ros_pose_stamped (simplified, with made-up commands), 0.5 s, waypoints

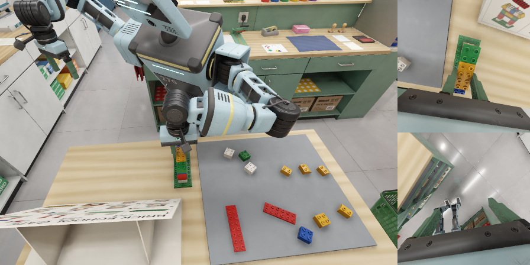R 433 -314 220, 0 0 -100, 0 -100 0, 110. L 471 250 87, 1 0 -100, 57 -82 0, 31. Base. Camera 789 495 625, -60 -33 -73, -49 87 0
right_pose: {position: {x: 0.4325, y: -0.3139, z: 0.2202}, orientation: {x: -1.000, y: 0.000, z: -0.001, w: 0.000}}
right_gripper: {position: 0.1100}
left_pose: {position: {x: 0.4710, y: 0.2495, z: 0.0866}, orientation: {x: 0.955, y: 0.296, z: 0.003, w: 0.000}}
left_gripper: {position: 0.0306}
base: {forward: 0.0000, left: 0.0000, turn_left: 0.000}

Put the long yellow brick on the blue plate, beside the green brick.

right_pose: {position: {x: 0.4342, y: -0.3134, z: 0.2201}, orientation: {x: -1.000, y: 0.000, z: 0.000, w: 0.000}}
left_pose: {position: {x: 0.4710, y: 0.2497, z: 0.0855}, orientation: {x: 0.955, y: 0.296, z: 0.001, w: 0.001}}
left_gripper: {position: 0.0406}
base: {forward: 0.0000, left: -0.0001, turn_left: 0.000}
